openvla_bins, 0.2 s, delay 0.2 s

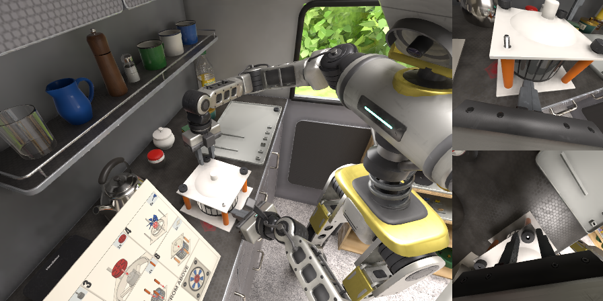R -66 24 770, 7 75 66, 76 -47 45, 35. L 30 192 705, -57 1 82, 71 -50 50, 0. Base. Camera 1491, -8 -75 -66

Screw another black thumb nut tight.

128 128 128 122 64 71 81 128 128 128 128 128 128 0 128 128 128
